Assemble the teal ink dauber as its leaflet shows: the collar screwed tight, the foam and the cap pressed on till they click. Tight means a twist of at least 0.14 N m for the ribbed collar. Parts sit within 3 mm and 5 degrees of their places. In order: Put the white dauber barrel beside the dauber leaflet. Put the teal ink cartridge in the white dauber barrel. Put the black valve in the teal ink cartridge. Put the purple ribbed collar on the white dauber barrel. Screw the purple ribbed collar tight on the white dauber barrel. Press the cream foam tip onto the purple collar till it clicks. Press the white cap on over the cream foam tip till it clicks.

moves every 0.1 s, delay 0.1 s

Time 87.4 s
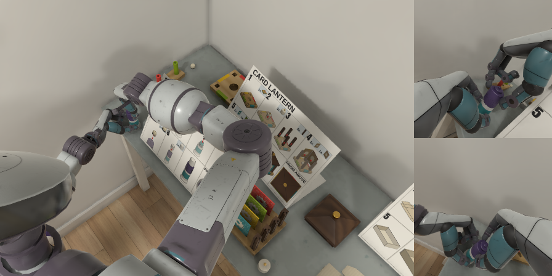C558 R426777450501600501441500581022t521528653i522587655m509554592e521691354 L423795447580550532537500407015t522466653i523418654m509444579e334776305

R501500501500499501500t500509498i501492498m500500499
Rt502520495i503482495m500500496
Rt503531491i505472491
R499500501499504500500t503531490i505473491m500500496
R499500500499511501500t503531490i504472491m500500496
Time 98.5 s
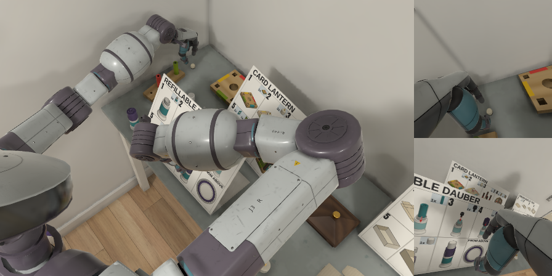C558 R487752375500600500598500519031t521522653i522594654m508554593e554650330 L481783523504600498445500417020t521470653i523414655m509446593e397722413

L501524510502502503500
L501520503
L501512500
L501506499
hold
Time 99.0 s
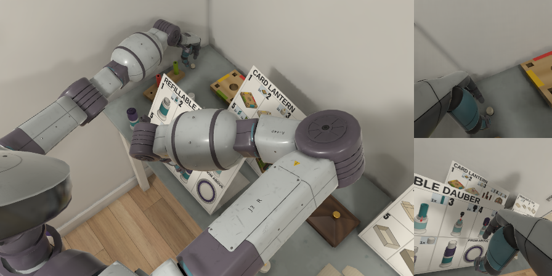C558 R487751375500600500598500519031t521522653i522594654m508554593e554650330 L481792527500600499443499418020t521470653i523414655m509446593e404719413

hold
hold
hold
hold
R501501500
hold
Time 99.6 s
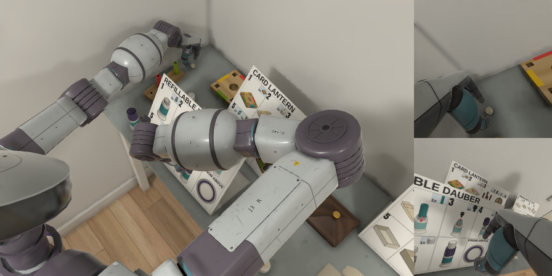C558 R487751375500600500598500519031t521522653i522594654m508554593e554650330 L481792527500600499443500418020t521470653i523414655m509446593e404720413

hold
L500501500
L502508501500501500500
L504514501
L504514500500501500500
L502511500
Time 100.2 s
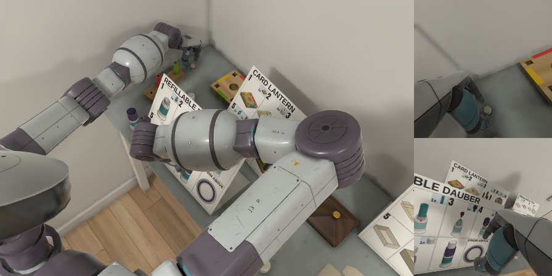C558 R487752375500600500598500519031t521522653i522594654m508554593e554650330 L482796527500600499442499419020t521470653i523414655m509446593e407718413

L500506501
hold
hold
Lt500498500i500503500
Lt500495500i500506500
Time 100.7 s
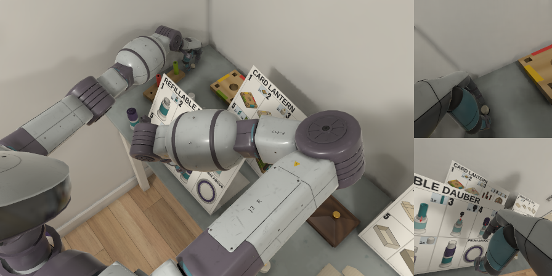C558 R487752375500600500598500519031t521522653i522594654m508554593e554650330 L482798527500600499441500419020t521470653i523414655m509446593e410717413

hold
Lt500496500i501507499
Lt500497500i501507499
Lt500497500i501506500
Lt500497500
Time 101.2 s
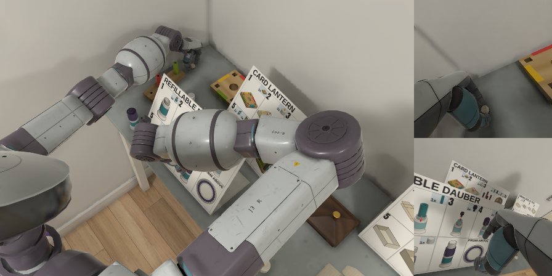C558 R487752375500600500598500519031t521522653i522594654m508554593e554650330 L482798527500600500441500419010t521464653i523422655m509446593e410717413

Lt500497500i501505500
Lt500496500i501506500
Lt500499500i500503499
Lt501494498i501507497m500500498
Lt501489497i502512496m500501496
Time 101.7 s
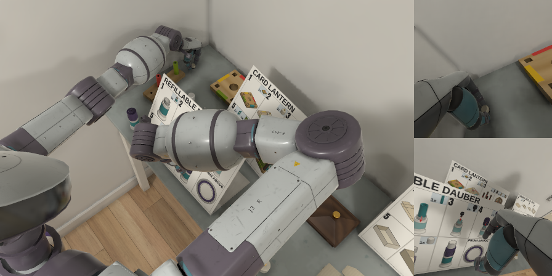C558 R487752375500600500598500519031t521522653i522594654m508554593e554650330 L482798527500600500441500419007t521462653i524424655m509446593e410717413

Lt501487496i502513496
Lm500500496
Lm500500496
Lm500500496
Lm500500496
